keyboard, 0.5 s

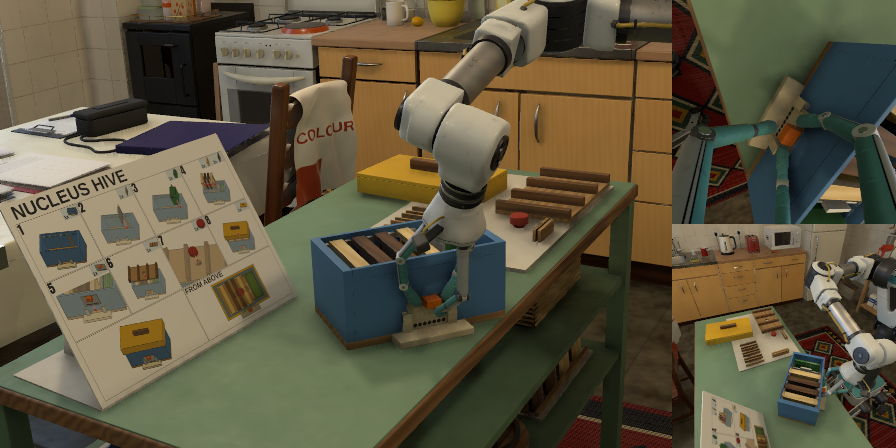R 113 569 1236, -15 91 38, -32 -40 86, 32, tips 0 -16 199, 23 11 201, -23 11 201. Base. Camera 631, -2 34 94, 100 5 0

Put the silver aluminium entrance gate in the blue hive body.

> x9 thumb 0 3 1 index -9 -3 -1 middle 15 -3 -1
